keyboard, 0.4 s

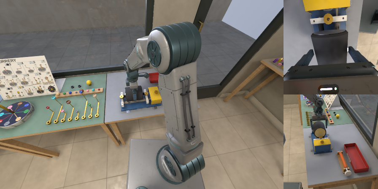R -55 571 476, 0 100 -1, 17 -1 -99, 110. Base. Camera 695, 0 79 62, 100 0 0

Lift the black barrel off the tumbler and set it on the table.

> f23
